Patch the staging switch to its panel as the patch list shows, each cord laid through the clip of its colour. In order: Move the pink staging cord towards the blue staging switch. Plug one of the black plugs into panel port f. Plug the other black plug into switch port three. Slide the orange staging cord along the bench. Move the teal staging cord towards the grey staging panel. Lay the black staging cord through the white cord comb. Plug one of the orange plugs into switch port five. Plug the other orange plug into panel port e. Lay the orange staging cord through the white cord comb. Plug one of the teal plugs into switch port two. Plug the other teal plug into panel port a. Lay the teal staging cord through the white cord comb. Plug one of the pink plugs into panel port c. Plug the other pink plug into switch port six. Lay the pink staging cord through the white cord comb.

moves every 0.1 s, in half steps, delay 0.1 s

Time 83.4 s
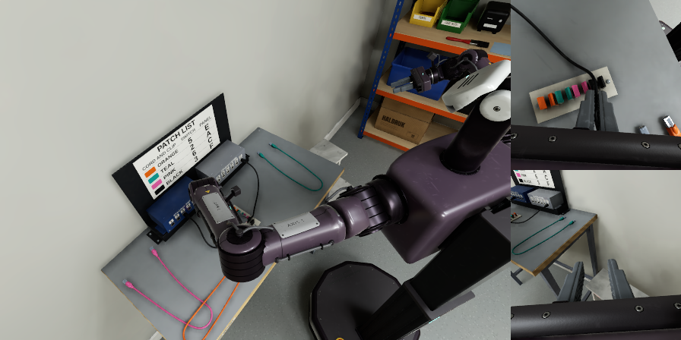C549 R633681518408539507508500600030e711660438 L475726389547585524547500412004e484635316

L498510490500504500500e498488509
L495520483502508500500e496474523
L493522485502510500500e494468532
L495520495500512502500e491468542
L500524498500516500500e489476551
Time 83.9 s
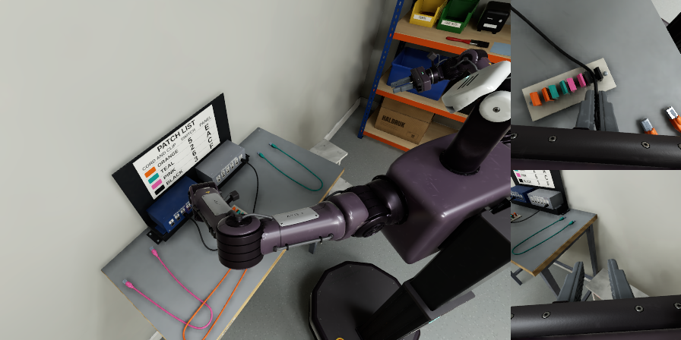C549 R633680518408539507508500600030e711660438 L473730387548585522541500409004e484630320

L502524500500516500500e490484555
L504518497500506500500e495492527
L505510495502492500500e501500496
L507504493502478500500e507500474
L508500490500470500500
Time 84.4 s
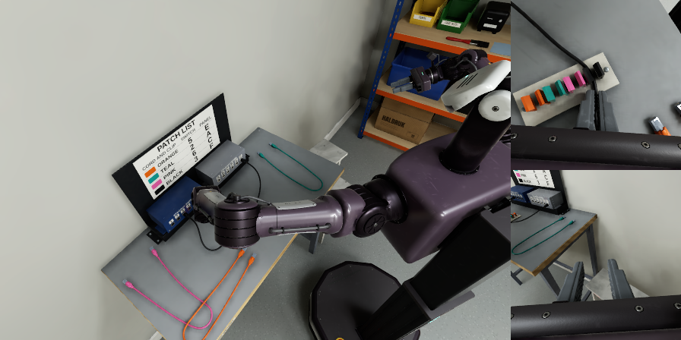C549 R633681518408539507508500600030e711660438 L474735388549584521538500408004e482626328

L508500490500466498500
L509500492502464498500
L509500492502464498500
L509500492500464500500
L507500493502464500500
